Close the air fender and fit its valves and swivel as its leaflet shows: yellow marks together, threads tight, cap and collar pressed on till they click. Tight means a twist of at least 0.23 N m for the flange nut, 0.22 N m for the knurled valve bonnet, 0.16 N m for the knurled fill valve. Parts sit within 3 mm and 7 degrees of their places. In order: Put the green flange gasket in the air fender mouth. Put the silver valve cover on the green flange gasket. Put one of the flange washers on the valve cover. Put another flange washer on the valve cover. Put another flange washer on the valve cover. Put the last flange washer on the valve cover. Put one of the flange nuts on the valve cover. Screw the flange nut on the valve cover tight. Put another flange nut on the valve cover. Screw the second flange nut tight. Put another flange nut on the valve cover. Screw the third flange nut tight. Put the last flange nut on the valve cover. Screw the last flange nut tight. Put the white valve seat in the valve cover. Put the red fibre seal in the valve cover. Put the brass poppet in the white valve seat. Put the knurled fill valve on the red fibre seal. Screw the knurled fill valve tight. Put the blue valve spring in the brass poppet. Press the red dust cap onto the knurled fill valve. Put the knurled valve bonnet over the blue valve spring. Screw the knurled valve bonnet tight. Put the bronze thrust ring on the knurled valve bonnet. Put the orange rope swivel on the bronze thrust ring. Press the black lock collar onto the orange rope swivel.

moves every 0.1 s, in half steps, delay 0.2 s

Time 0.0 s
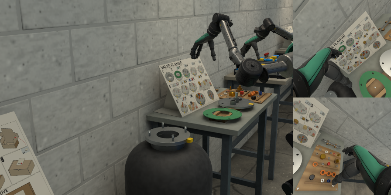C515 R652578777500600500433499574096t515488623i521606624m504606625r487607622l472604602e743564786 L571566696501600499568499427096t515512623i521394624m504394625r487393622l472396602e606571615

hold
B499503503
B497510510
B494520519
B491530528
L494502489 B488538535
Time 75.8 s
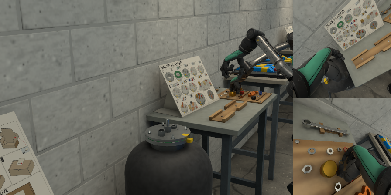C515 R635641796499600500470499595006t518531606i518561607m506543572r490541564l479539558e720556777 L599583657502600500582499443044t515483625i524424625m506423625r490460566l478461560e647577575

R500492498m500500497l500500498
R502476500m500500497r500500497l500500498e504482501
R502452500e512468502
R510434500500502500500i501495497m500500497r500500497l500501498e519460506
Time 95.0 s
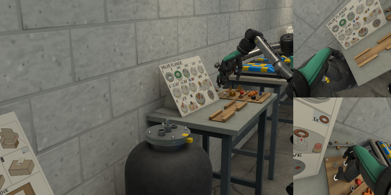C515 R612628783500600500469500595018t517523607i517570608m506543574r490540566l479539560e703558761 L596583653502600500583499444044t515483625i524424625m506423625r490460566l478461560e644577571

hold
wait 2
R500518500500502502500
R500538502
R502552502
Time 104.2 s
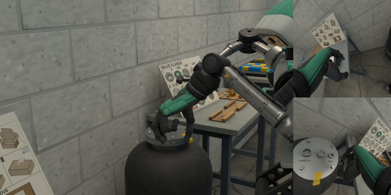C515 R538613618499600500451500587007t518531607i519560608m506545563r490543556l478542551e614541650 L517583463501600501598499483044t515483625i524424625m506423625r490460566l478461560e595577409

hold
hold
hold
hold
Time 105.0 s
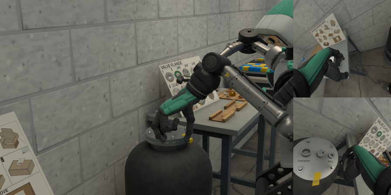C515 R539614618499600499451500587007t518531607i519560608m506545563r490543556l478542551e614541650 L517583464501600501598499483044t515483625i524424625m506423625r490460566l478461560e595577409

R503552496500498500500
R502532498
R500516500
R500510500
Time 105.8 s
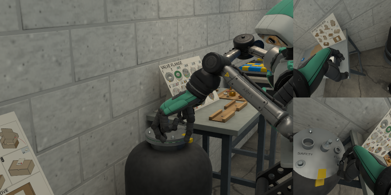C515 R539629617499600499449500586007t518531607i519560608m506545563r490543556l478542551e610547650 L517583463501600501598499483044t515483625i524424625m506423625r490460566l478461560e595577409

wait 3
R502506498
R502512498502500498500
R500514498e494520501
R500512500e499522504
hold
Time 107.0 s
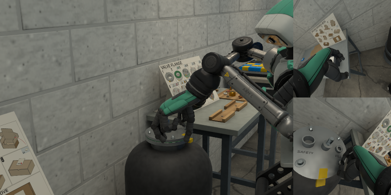C515 R539632617500600500449500586006t518531607i519560607m506545563r490543556l478542551e609550650 L517583464501600501598499483044t515483625i524424625m506423625r490460566l478461560e595577409

R502512500
R502510500
hold
hold
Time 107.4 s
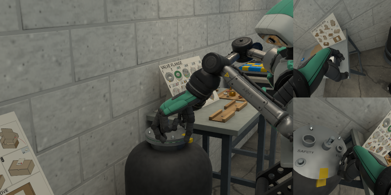C515 R539633617500600500449500586006t517531607i518560608m506545563r490543556l478542551e608551650 L517583463501600501598499483044t515483625i524424625m506423625r490460566l478461560e595577409

hold
Rt500502499i501497499
Rt500499500i500499500
Ri500501500
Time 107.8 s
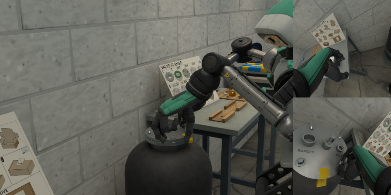C515 R539634617500600500449500586006t517531607i518561608m506545563r490543556l478542551e608551650 L517583463501600501598499483044t515483625i524424625m506423625r490460566l478461560e595577409

Rt500498500i500502500
Rt500497500i500503500
Rt500494501i499507500m500499504r500499502l500499501
Rt500496499m500499507r500498506l501498505
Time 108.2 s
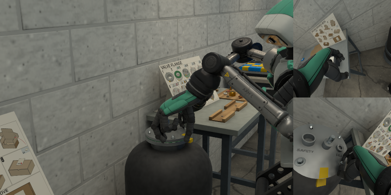C515 R539634617500600500449500586008t517530607i518562608m506545563r490543556l478542551e608551650 L517583464501600501598499483044t515483625i524424625m506423625r490460566l478461560e595577409

Rt500498499i499504499m500498507r500498504l500499504
Rm500500506r500497504l501498504
Rm500500505r500498504l501498503
Rl501499503
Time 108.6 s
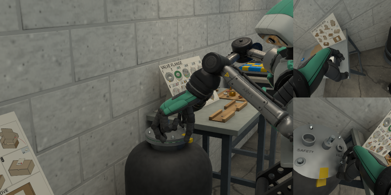C515 R539634617500600500449500586015t517525606i517568608m506543570r490541560l478540555e608551650 L517583463501600501598499483044t515483625i524424625m506423625r490460566l478461560e595577409

hold
R500490500r500500502l500500501
R500476500l500500501
R500456500l500500501
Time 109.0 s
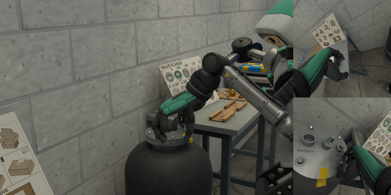C515 R539634617500600500449500586015t517526606i517568608m506543574r490539564l479539558e608551650 L517583463501600501598499483044t515483625i524424625m506423625r490460566l478461560e595577409

R500436500r500501501
R504414499
R513400498
R527400499
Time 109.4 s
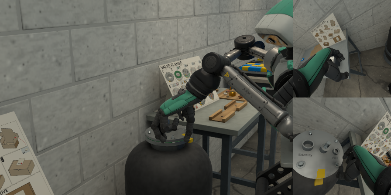C515 R539623617500600501449499586015t517526606i517568608m506543574r490540566l479539559e611548650 L517583463501600501598499483044t515483625i524424625m506423625r490460566l478461560e595577409

R545410499
R551426498
R545444499e543488509
R529466500e528488504
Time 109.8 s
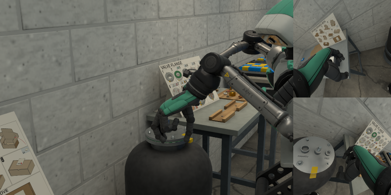C515 R546604617499600501449499586015t517526606i517568608m506543574r490540566l479539559e620543652 L517583463501600501598499483044t515483625i524424625m506423625r490460566l478461560e595577409

R512486500
hold
hold
hold
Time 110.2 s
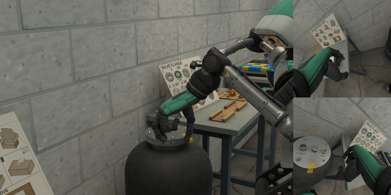C515 R551598616500600501449499586015t517526606i517568608m506543574r490540566l479539559e626541653 L517583463501600501598499483044t515483625i524424625m506423625r490460566l478461560e595577409

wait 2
B500498499
B500493497
B499487496
B499482494
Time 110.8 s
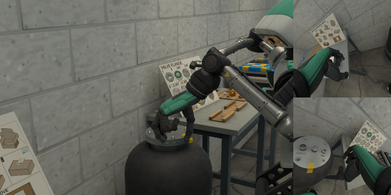C515 R551598617500600501449500586015t517526606i517568608m506543574r490540566l479539559e626541653 L517583464501600501598499483044t515483625i524424625m506423625r490460566l478461560e595577409

B498477491
B498472489
B498468488
B498463486
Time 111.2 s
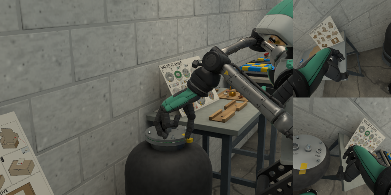C515 R556598625500600501451499587015t517526606i517568608m506543574r490540566l479539559e631541660 L519583472501600501598499481044t515483625i524424625m506423625r490460566l478461560e596577416

B497458484
B497454483
B497451482
B496447480
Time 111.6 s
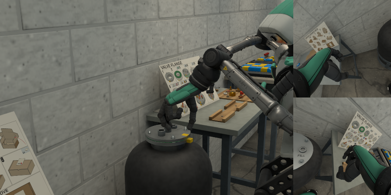C515 R565598641500600501454499589015t517526606i517568608m506543574r490540566l479539559e642541673 L523584490502600501597499477044t515483625i524424625m506423625r490460566l478461560e597577432

B495444479
B495441478
B496439477
B496437476
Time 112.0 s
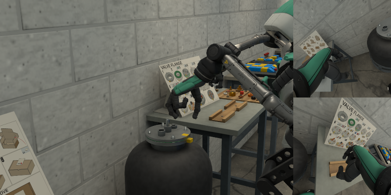C515 R581598664500600501459500591015t517526606i517568608m506543574r490540566l479539559e659541692 L530583516502600501596499472044t515483625i524424625m506423625r490460566l478461560e601577453

B495435476
B495434476
B495434475
B495434475
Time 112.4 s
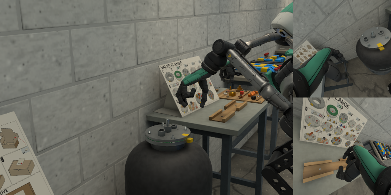C515 R601598691500600500465500594015t517526606i517568608m506543574r490540566l479539559e681541714 L540583547502600500594499465044t515483625i524424625m506423625r490460566l478461560e607577479

B494434475
B495434476
B495435476
B495437476
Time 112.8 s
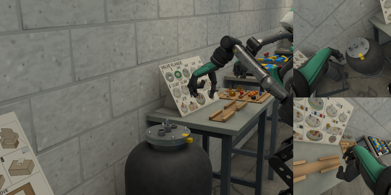C515 R625598718500600500472500596015t517526606i517568608m506543574r490540566l479539559e706541734 L554583578502600500591499459044t515483625i524424625m506423625r490460566l478461560e615577506

B495440477
B496442478
B496444479
B496447480
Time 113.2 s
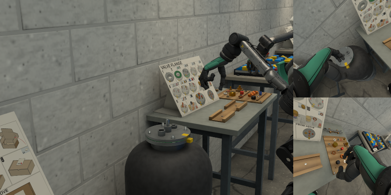C515 R649598742500600500479500598015t517526606i517568608m506543574r490540566l479539559e731541753 L569583607501600500588499452044t515483625i524424625m506423625r490460566l478461560e625577531

B496451482
B497455483
B497459485
B498463486
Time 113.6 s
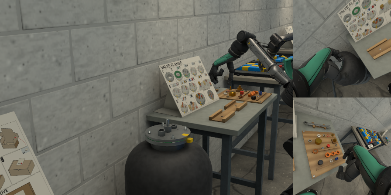C515 R671598761500600500485500599015t517526606i517568608m506543574r490540566l479539559e753541767 L582583631501600500585499447044t515483625i524424625m506423625r490460566l478461560e634577551

B498468488
B498473490
B498478492
B499483493
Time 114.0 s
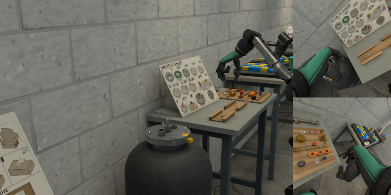C515 R686598773500600500489500599015t517526606i517568608m506543574r490540566l479539559e769541776 L593583647501600500583499444044t515483625i524424625m506423625r490460566l478461560e641577566

B500488495
hold
hold
hold
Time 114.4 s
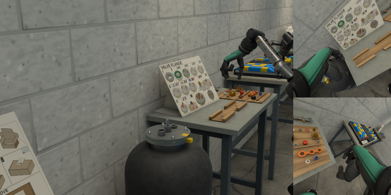C515 R694598779500600500491500600015t517526606i517568608m506543574r490540566l479539559e777541780 L599583655501600500582499442044t515483625i524424625m506423625r490460566l478461560e645577572

hold
hold
hold
hold
